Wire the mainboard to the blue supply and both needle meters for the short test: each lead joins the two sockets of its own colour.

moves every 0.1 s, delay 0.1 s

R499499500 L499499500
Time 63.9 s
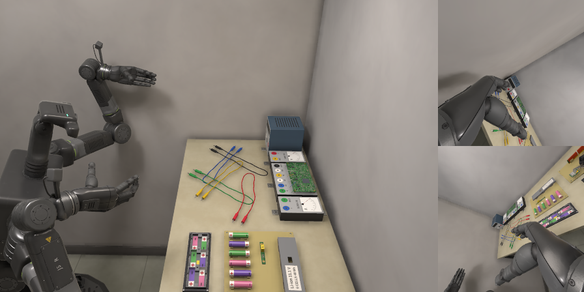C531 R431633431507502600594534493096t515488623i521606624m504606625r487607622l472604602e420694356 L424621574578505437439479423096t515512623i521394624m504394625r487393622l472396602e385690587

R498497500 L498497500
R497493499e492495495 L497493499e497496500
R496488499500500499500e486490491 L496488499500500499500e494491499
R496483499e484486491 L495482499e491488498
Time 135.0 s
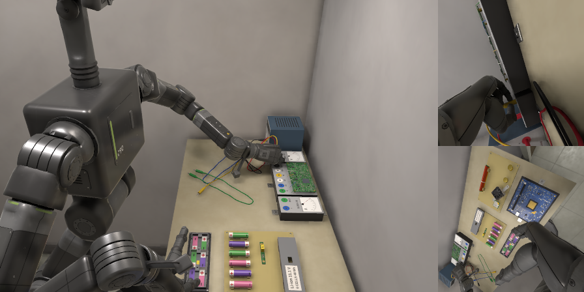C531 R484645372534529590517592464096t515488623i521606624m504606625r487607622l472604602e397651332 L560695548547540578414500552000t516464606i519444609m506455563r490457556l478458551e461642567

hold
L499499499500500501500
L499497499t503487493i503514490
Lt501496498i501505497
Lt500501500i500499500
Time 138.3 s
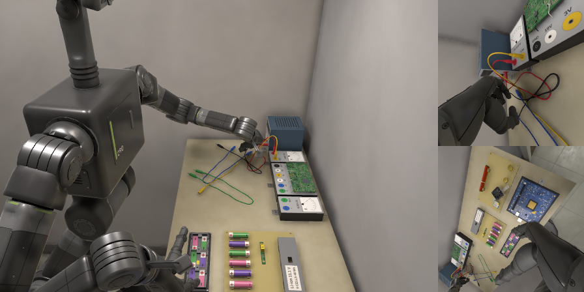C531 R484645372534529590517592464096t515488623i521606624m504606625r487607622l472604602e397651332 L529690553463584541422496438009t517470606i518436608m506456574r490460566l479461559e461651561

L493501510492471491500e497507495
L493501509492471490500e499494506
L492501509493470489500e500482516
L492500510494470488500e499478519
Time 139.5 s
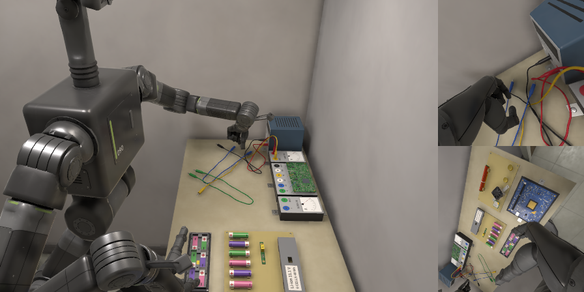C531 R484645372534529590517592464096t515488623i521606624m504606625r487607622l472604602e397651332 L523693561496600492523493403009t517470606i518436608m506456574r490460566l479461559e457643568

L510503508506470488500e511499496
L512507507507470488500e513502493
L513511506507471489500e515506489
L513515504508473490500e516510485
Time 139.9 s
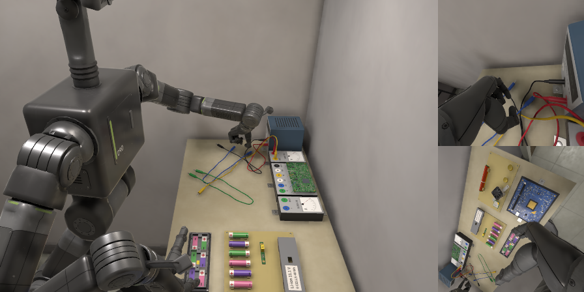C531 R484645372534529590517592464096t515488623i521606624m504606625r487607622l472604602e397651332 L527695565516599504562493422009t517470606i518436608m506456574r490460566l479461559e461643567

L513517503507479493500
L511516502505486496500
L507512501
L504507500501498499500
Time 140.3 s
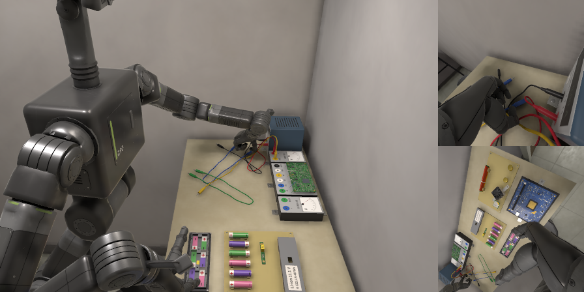C531 R484645372534529589517592464096t515488623i521606624m504606625r487607622l472604602e397651332 L532701566522596516579492439009t517470606i518436608m506456574r490460566l479461559e467647560

L502503500
hold
hold
hold
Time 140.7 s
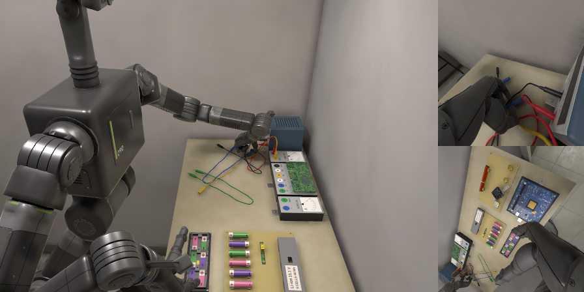C531 R484645372534529590517592464096t515488623i521606624m504606625r487607622l472604602e397651332 L533703567522596517580492441009t517470606i518436608m506456574r490460566l479461559e468648559

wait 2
L502500501501499500500
L503501503501498501500
L504503503502498502500
L503504502504499502500
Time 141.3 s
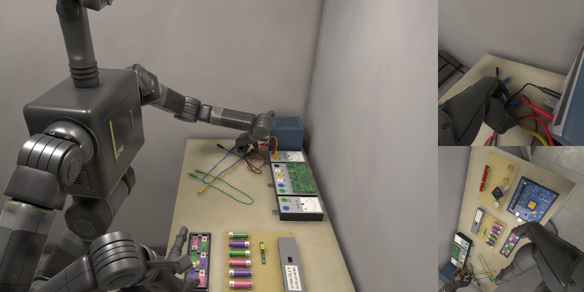C531 R484645372534529590517592464096t515488623i521606624m504606625r487607622l472604602e397651332 L534703567522596518581493442009t517470606i518436608m506456574r490460566l479461559e469648558

L502504501505500502500
L501504501505500502500
L500505501505500503500
L499506500505500503500
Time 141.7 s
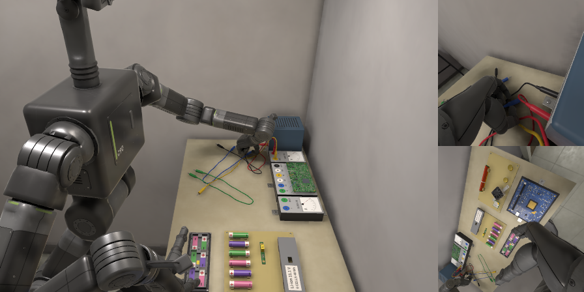C531 R484645372534529590517592464096t515488623i521606624m504606625r487607622l472604602e397651332 L534705568519595524581498442009t517470606i518436608m506456574r490460566l479461559e471649556

L499505501504500503500
L499505501503500502500
L498505501
L498505501
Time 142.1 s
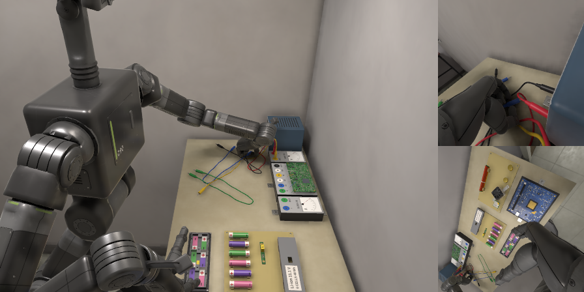C531 R484645372534529590517592464096t515488623i521606624m504606625r487607622l472604602e397651332 L534707569515594529581505442009t517470606i518436608m506456574r490460566l479461559e473650554

L498505501
L500506500
L500506500
L500499500i500499500
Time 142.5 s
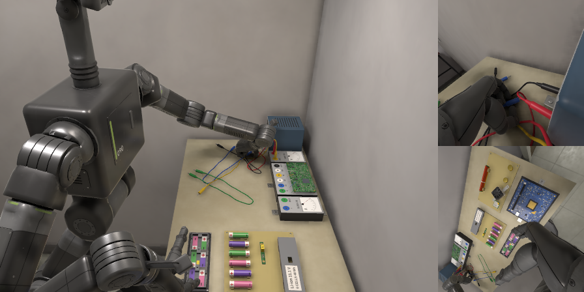C531 R484645372534529590517592464096t515488623i521606624m504606625r487607622l472604602e397651332 L533709569516594529581505442009t518470607i518436608m506456574r490460566l479461559e473650553

L500498500i500499500
hold
hold
hold
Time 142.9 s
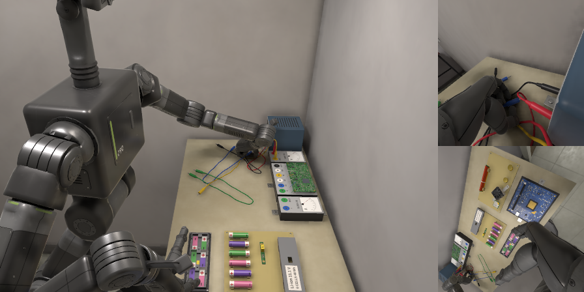C531 R484645372534529590517592464096t515488623i521606624m504606625r487607622l472604602e397651332 L533708569515594529581505442009t518470606i518436608m506456574r490460566l479461559e473650553

hold
Lt500496500i500503500
Lt500495500i500505500
hold
Li501505500
Li501505500
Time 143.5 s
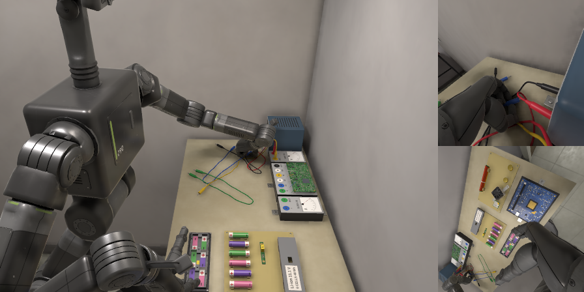C531 R484645372534529590517592464096t515488623i521606624m504606625r487607622l472604602e397651332 L533708569515594529581505442003t518466607i518440608m506456574r490460566l479461559e473650553

Lt500498500
Lt500502500i500501500
Lt500497498i500504498m500500499r500500499l500500499
Lt501493496i501507496m500500497r500500497l500500497
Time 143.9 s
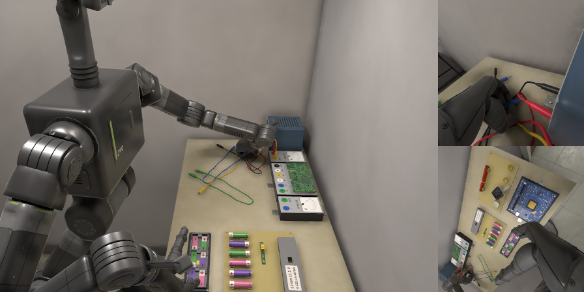C531 R484645372534529590517592464096t515488623i521606624m504606625r487607622l472604602e397651332 L533708569515594529581505442001t518466607i519443608m506456574r490460566l479461559e473650553

Lt501490495i502509495l501500497
Lm500500497r500500497
Lm500500497r500500497l501499498
Lt500493496i500507496m500500497l501500498
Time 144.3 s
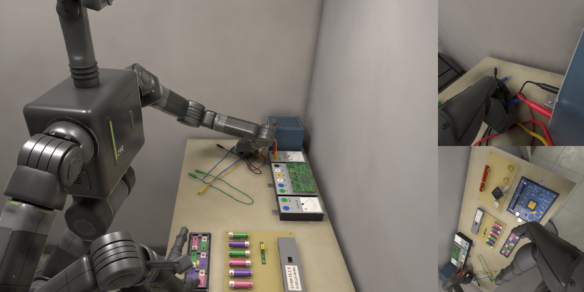C531 R484645372534529590517592464096t515488623i521606624m504606625r487607622l472604602e397651332 L533709569515594529581505442000t518465606i520444608m506456570r490460562l479461556e473650553

Lt500496498i500505498m500500497r500500497l500500498
Lm500500497l500500498
Lm500500497r500499497
Lm500500497l500499498
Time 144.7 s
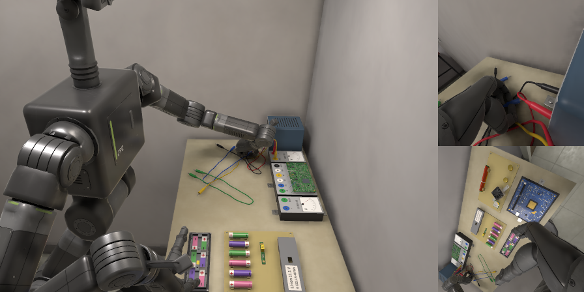C531 R484645372534529590517592464096t515488623i521606624m504606625r487607622l472604602e397651332 L533709569515594529581505442000t518465606i519445608m507456566r490460559l479460553e473650553

L500499500m500499498
L499490499499501500500
L498477497498503500500r500498499l500499499e499479520
L493470493495507499500e493471530
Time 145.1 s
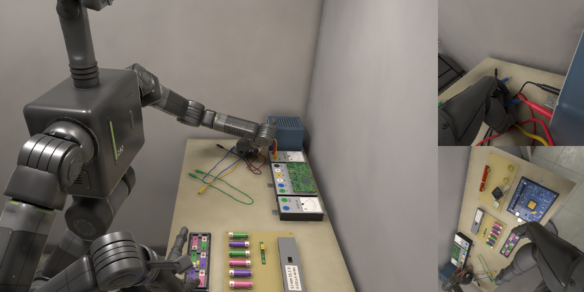C531 R484645372534529590517592464096t515488623i521606624m504606625r487607622l472604602e397651332 L533706569516595528581504441000t518465606i519445608m507455564r490459557l479460552e472650554

L488471491492510498500t500495498i500505497e485472532
L485477488489513498500t500494497i500506497m500500499r499499499
L486481488488515499500t501493497i501507496
L489487490489514500500t501492496i502508496
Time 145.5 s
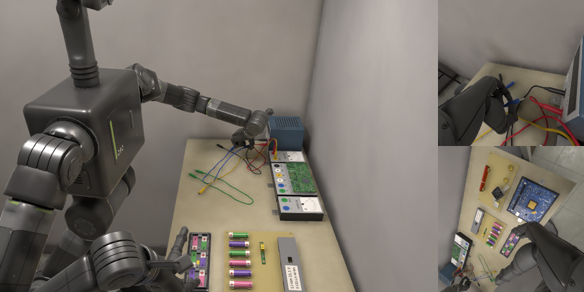C531 R484645372534529590517592464096t515488623i521606624m504606625r487607622l472604602e397651332 L530697565521596518573497432000t518465606i519445608m507455564r490457557l478459551e467640565

L493492493491511500500t501491496i502509495
L497496496495506500500
Lt500492497i500507496l500499500
Lt500496498i500504497
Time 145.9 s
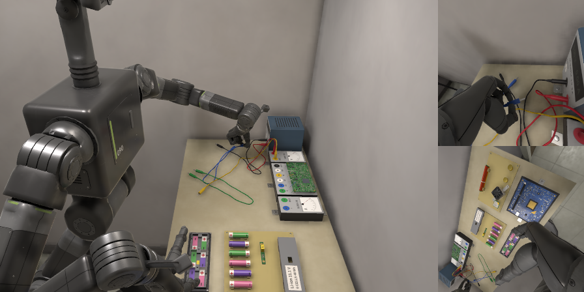C531 R484645372534529590517592464096t515488623i521606624m504606625r487607622l472604602e397651332 L526693561523597503562488422000t518465606i520445608m507455563r490457556l478459551e462635571

hold
hold
L501498500499503502500m500500501l501501500
L501497500498508503500i501505498
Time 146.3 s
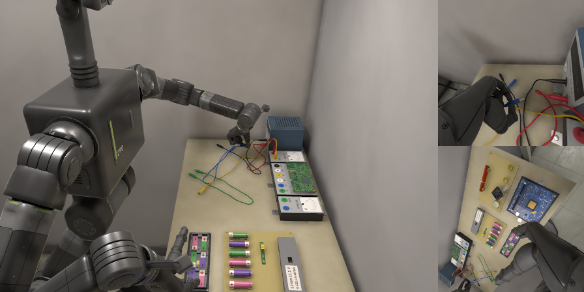C531 R484645372534529590517592464096t515488623i521606624m504606625r487607622l472604602e397651332 L526693561522597503562488422000t518465606i519445608m507455563r490457556l478458551e462635571

L502494497496515506500
L504491494494521508500
L507490489493525510500t500495498m500500499
L509491485493527511500i500505497
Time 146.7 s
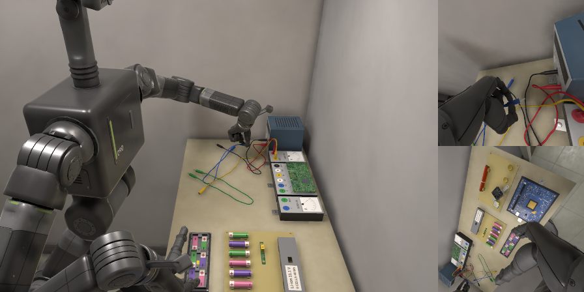C531 R484645372534529590517592464096t515488623i521606624m504606625r487607622l472604602e397651332 L527691560513599492544487411000t518465606i519445608m507455564r490457556l478459551e462633572

L512493480492528511500
L513495478492528511500l500499500
L514497477492528512500
L514497477492529513500
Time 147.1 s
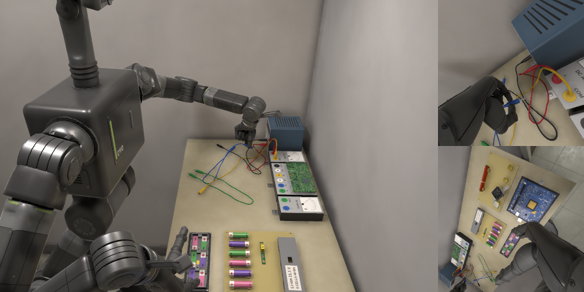C531 R484645372534529589517592464096t515488623i521606624m504606625r487607622l472604602e397651332 L530689552493598481511482402000t517465606i519445608m507455563r490457556l478458551e466632571

L514497477494529513500
L513497477496529513500
L514497476499530513500
L514497476502530512500
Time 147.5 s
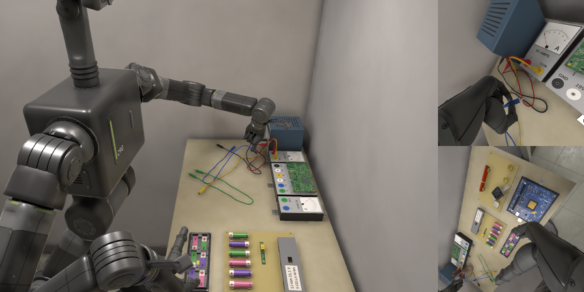C531 R484645372534529589517592464096t515488623i521606624m504606625r487607622l472604602e397651332 L535688543468593482477474406000t517465606i519445608m507455563r490457556l478458551e473634565

L514497476504530511500
L514497476506529511500
L514497476508529510500e524497479
L513498476509529509500
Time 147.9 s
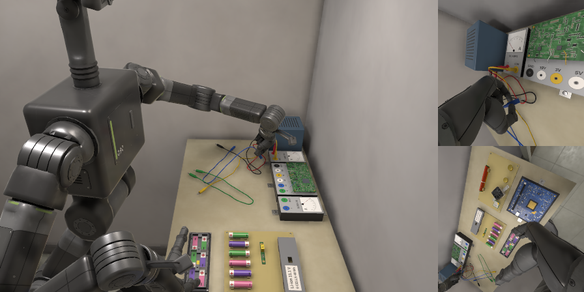C531 R484645372534529589517592464096t515488623i521606624m504606625r487607622l472604602e397651332 L540686534450587504446473421000t517465606i519445608m507455563r490457556l478458551e483635557

L513497476509529508500
L513497476510529507500
L513497476511529506500
L513498476512529504500
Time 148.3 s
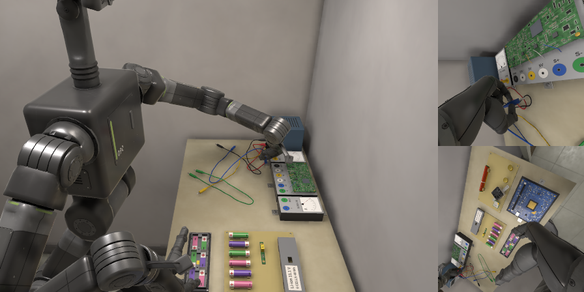C531 R484645372534529590517592464096t515488623i521606624m504606625r487607622l472604602e397651332 L545685526449578536421475444000t517465606i519445608m507455563r490457556l478458551e491634549

L512498476513529502500
L512498476513529500500
L512497476514529497500
L512497476514528495500e507496491
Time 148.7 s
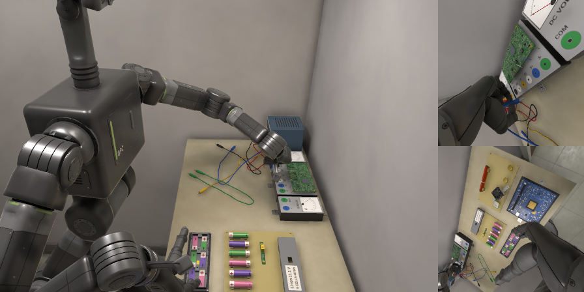C531 R484645371534529590517592464096t515488623i521606624m504606625r487607622l472604602e397651332 L551684517468568566405480475000t517465606i519445608m507455563r490457556l478458551e496634542

L511499476514527492500e506497493
L511501477513527491500
L510505480512527491500
L509506484511526491500
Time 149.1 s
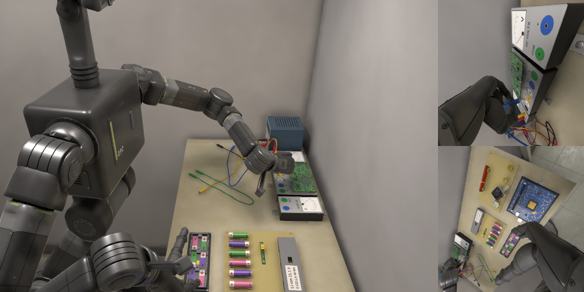C531 R484646371534529590517592464096t515488623i521606624m504606625r487607622l472604602e397651332 L556684508503555584401492509000t517465606i519445608m507455563r490457556l478458551e498633539

L506508489509523492500t500494497i501506496
L503508494508519493500
L501507498505512495500
L500505499502506497500
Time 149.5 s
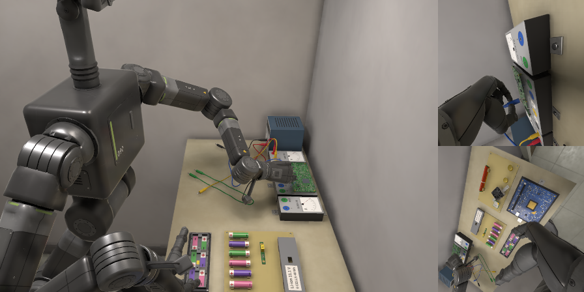C531 R484645371534529590517592464096t515488623i521606624m504606625r487607622l472604602e397651332 L560686504533542585407499537000t517465606i519445608m507455563r490457556l478458551e497634540

L500502501500502499500
L500500501
hold
hold
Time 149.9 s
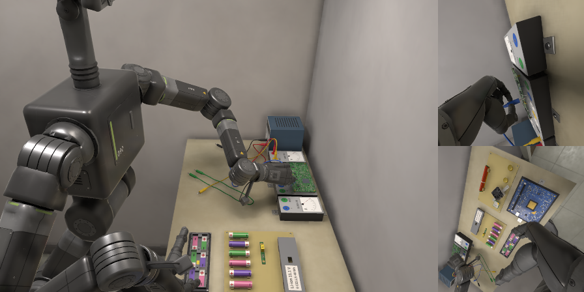C531 R484645371534529590517592464096t515488623i521606624m504606625r487607622l472604602e397651332 L560687504537541584408500540000t517465606i519445608m507455563r490457556l478458551e496634541

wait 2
L499503500
L499507500
L499508500
L500506501
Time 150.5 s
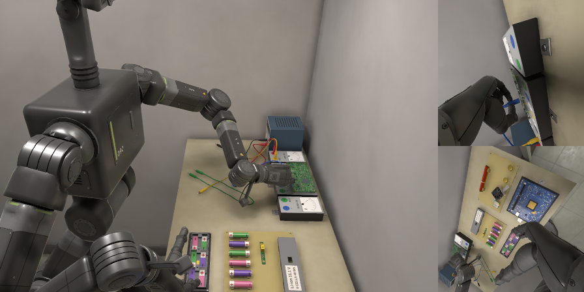C531 R484645371534529590517592464096t515488623i521606624m504606625r487607622l472604602e397651332 L560689504536541584408500540000t517465606i519445608m507455563r490457556l478458551e496635541

L500504500
L499504500
L499504498
L499504498
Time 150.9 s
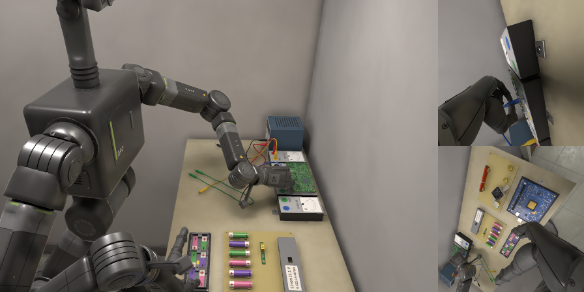C531 R484645371534529590517592464096t515488623i521606624m504606625r487607622l472604602e397651332 L560691503536541584408500540000t517465606i519445608m507455563r490457556l478458551e496636540

hold
L499501500t501493497i502507496
Lt501492496i501508495
Lt502491496i502509495
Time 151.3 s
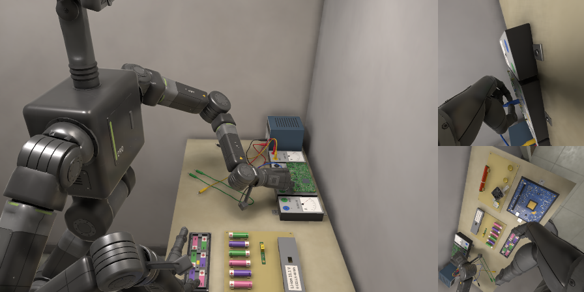C531 R484645371534529590517592464096t515488623i521606624m504606625r487607622l472604602e397651332 L559691503537541584408501540000t517465606i519445608m507455563r490457556l478458551e496637539

Lt502490495i502510494
hold
hold
Lt501491496i502509495
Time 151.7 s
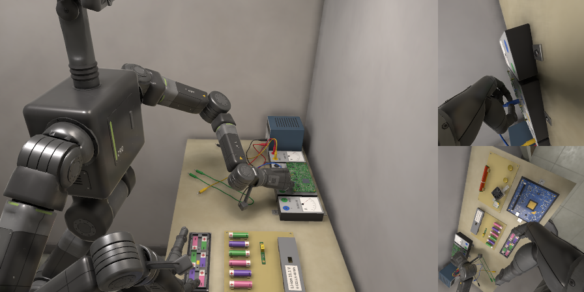C531 R484645371534529590517592464096t515488623i521606624m504606625r487607622l472604602e397651332 L559691503537541584408500540000t517465606i519445608m507455563r490457556l478458551e496637539

Lt501490495i502510494
L500501501t502486492i503514491e502497499
L500503502t503483490i504517488
L500505502t503484491i504516489
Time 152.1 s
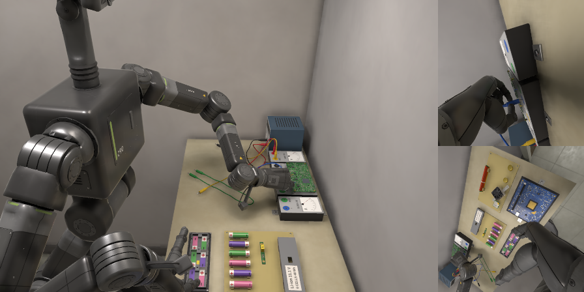C531 R484645371534529590517592464096t515488623i521606624m504606625r487607622l472604602e397651332 L559691503537541584408501540000t517464606i519444608m507455563r490457556l478458551e496637539

L500507502500500501500t503483490i504517488
L499506501
L498507501
L498508501
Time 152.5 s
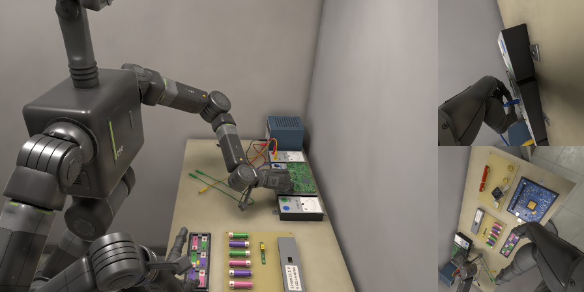C531 R484645371534529590517592464096t515488623i521606624m504606625r487607622l472604602e397651332 L559693503536541584408500540000t517464606i519444608m507455563r490457556l478458551e496637539

L498510502
L497510501
L496509501
L496511501
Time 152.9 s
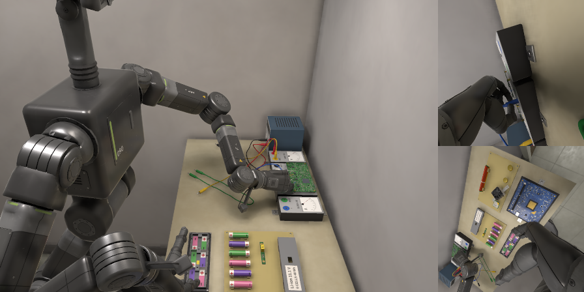C531 R484645371534529590517592464096t515488623i521606624m504606625r487607622l472604602e397651332 L559694503536541584408501540000t516464606i518444609m507455563r490457556l478458551e496637538

L501500501500500500500
L500499500500500501500
hold
hold
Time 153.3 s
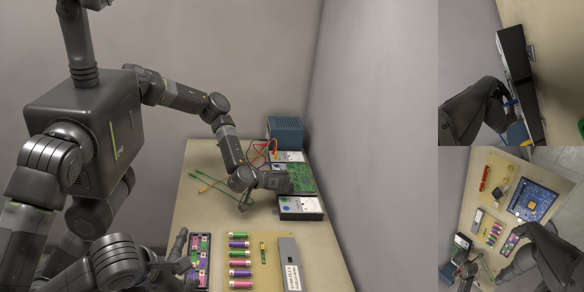C531 R484645371534529590517592464096t515488623i521606624m504606625r487607622l472604602e397651332 L559694503536541584408501539000t516464606i518444609m507455563r490457556l478458551e496638539

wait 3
L500498500
L500497500t503487492i503513491
Lt501495498i501505498
Lt500501500i500499500
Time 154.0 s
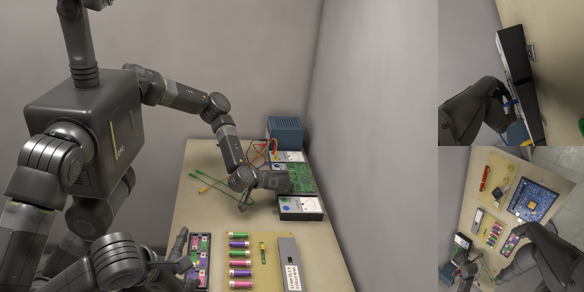C531 R484645371534529590517592464096t515488623i521606624m504606625r487607622l472604602e397651332 L559694503536541584408500540000t516464606i518444609m507455563r490457556l478458551e496637539

hold
Lt500502500i500498500
Lt500503500i500498500
L500499501t500506500i499493499m500500502r500501501l500501501
Lt500506501i499493499m500501506r500500503l500500503
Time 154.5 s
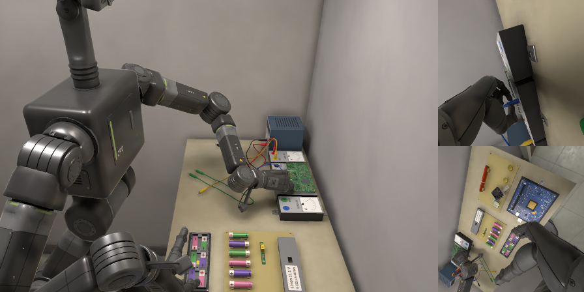C531 R484645371534529590517592464096t515488623i521606624m504606625r487607622l472604602e397651332 L559694503536541584408500540002t516466606i518442609m507455563r490457556l478458551e496637539

Lt501502500i499495499m500502507r500501504l500501504
Lm500501507r501503504l501502506
Lm500500505r500502505l501501503
L499499499i500501500m500499504r500500504
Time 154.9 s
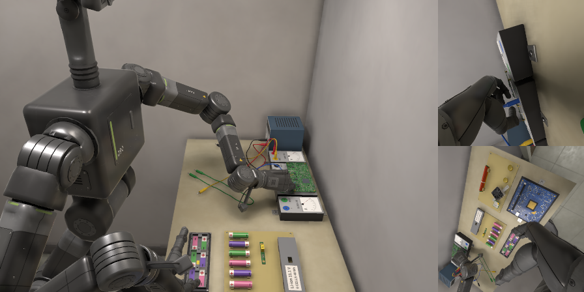C531 R484645371534529590517592464096t515488623i521606624m504606625r487607622l472604602e397651332 L559694503536541584408500540009t517470607i517435608m507457570r490459560l478459555e496637539

L498499497r500499503l500500502
L496496494500500501500r500500502
L493493493501501503500r500500502
L488488493500503505500
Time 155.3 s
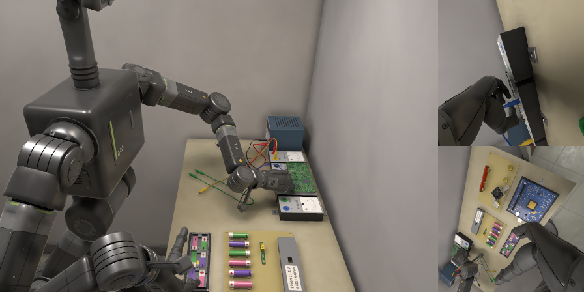C531 R484645371534529590517592464096t515488623i521606624m504606625r487607622l472604602e397651332 L559693502536541584408500539009t517470606i518436608m507456574r490459564l478460558e496638538

L482486497498506508500r500500501l501501501
L476485503495510513500
L472487508493514517500
L470491513493517520500
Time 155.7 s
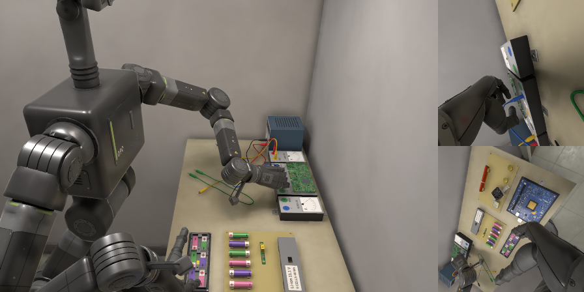C531 R484646371534529590517592464096t515488623i521606624m504606625r487607622l472604602e397651332 L552688500538547580412491547009t517470606i518436608m507456574r490460566l479461560e495634544

L469495516493518522500e476468545
L468498518494518523500
L468500518494518523500
L469501518494517521500
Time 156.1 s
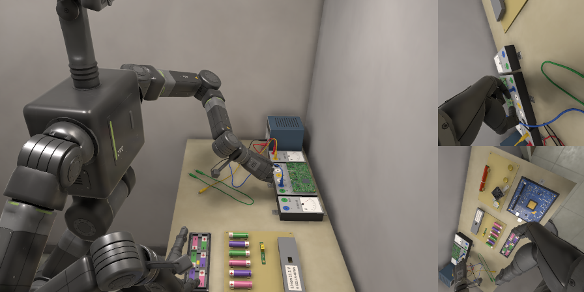C531 R484645372534529590517592464096t515488623i521606624m504606625r487607622l472604602e397651332 L540687505539564566431473567009t517470606i518436608m507456574r490460566l479461560e486622561

L470501518494517520500
L469502518494516519500
L469503519493516518500
L470504519492516518500
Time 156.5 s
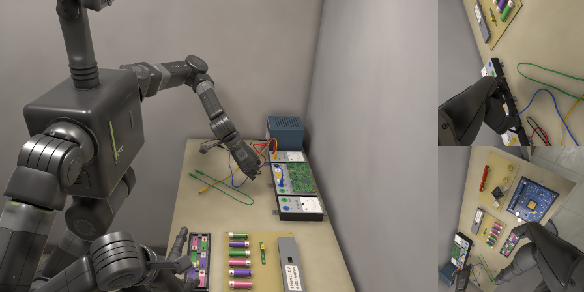C531 R484645372534529590517592464096t515488623i521606624m504606625r487607622l472604602e397651332 L527688511534579552458463583009t517470606i518436608m507456574r490460566l479461560e473613573

L470504519492516518500
L470504518491516518500
L470505518490516518500
L470505518489517519500
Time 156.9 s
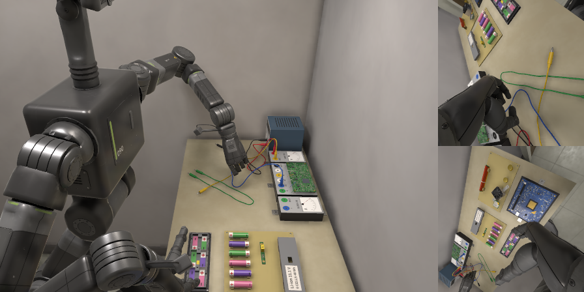C531 R484645372534529590517592464096t515488623i521606624m504606625r487607622l472604602e397651332 L516690517525589539482465592009t517470606i518436608m507456574r490460566l479461560e461606580

L470506518488518520500
L470507517487519521500
L471508516487519522500
L472509515489520522500
